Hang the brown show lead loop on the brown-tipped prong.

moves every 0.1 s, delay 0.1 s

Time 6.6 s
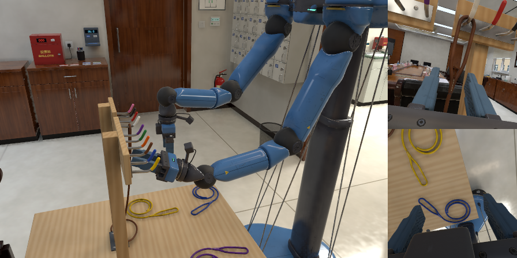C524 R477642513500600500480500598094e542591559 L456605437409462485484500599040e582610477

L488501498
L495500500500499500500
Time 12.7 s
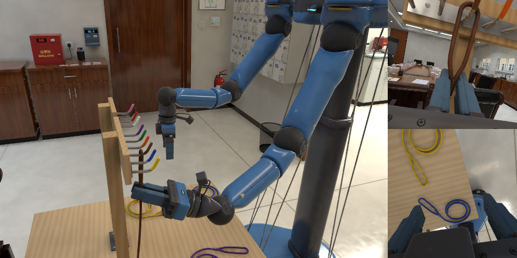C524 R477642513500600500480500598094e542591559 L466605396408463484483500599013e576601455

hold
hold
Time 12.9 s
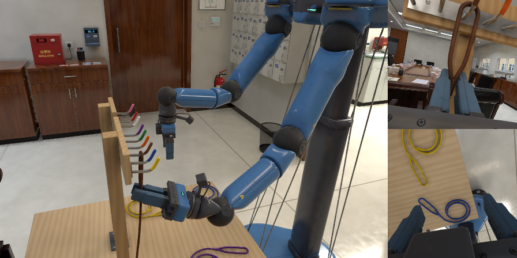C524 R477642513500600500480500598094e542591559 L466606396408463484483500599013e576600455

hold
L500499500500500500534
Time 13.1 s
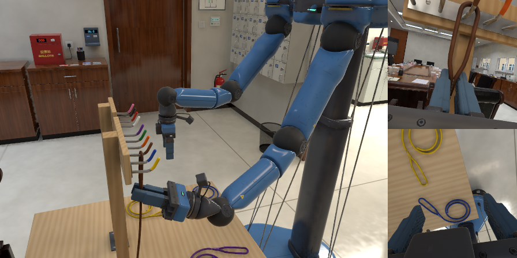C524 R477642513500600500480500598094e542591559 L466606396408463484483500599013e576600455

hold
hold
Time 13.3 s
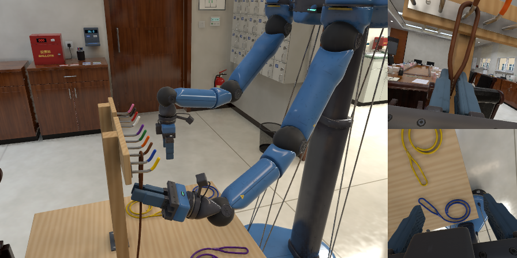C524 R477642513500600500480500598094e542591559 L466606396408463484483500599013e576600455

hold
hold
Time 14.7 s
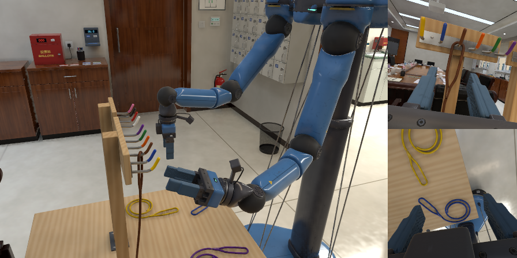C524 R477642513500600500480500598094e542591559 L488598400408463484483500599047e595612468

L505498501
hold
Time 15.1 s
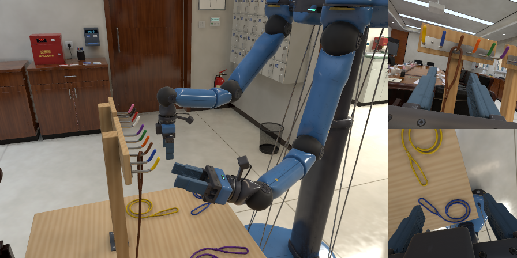C524 R477642513500600500480500598094e542591559 L491596400408463484483500599047e597613469

hold
hold
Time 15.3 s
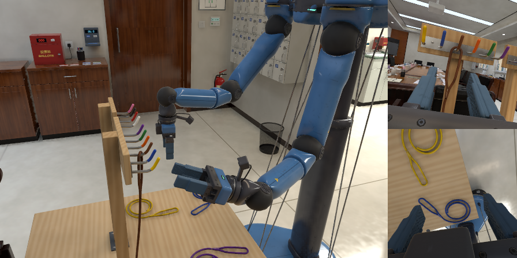C524 R477642513500600500480500598094e542591559 L491596400408463484483500599047e597613469

hold
hold
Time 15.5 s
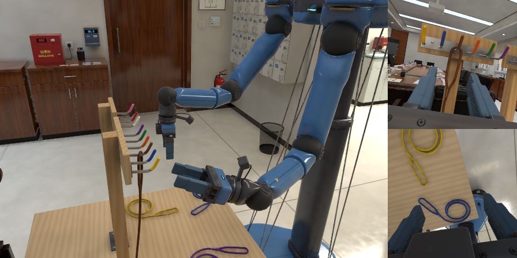C524 R477642513500600500480500598094e542591559 L491596400408463484483500599047e597613469

hold
hold
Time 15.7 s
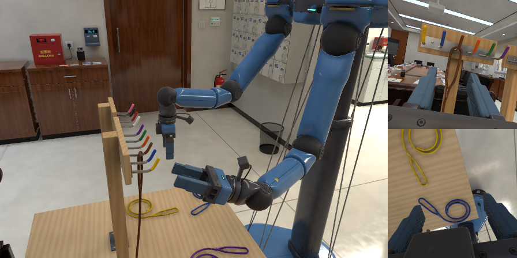C524 R477642513500600500480500598094e542591559 L491596400408463484483500599047e597613469

done
